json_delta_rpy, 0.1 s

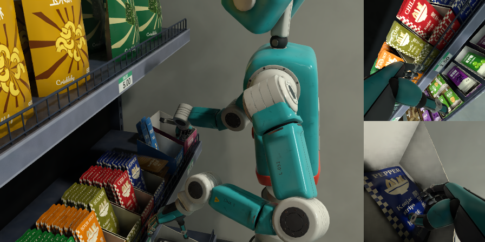R 391 -359 23, 24 -3 -97, 2 -100 4, 32, tips 10 10 82, 14 52 83, 2 51 83, -8 52 81, -18 53 72. L 245 191 68, 0 0 -100, -100 0 0, 63, tips 10 8 81, 14 -69 82, 3 -70 83, -8 -70 80, -19 -69 68. Camera 16 866 657, 26 -88 -40, -96 -28 0

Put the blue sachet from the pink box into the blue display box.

{"right": {"position": {"x": 0.9, "y": 0.2, "z": 0.0}, "rotation": {"roll": 0.0, "pitch": 0.0, "yaw": -0.5}, "grip": 1.00, "thumb": {"thumb_x": 0.0, "thumb_y": -9.0, "thumb_z": -2.0}, "index": {"index_x": 0.0, "index_y": 10.0, "index_z": -3.0}, "middle": {"middle_x": 0.0, "middle_y": 12.0, "middle_z": -3.0}, "ring": {"ring_x": 0.0, "ring_y": 9.0, "ring_z": -3.0}, "little": {"little_x": 0.0, "little_y": 7.0, "little_z": -4.0}}}
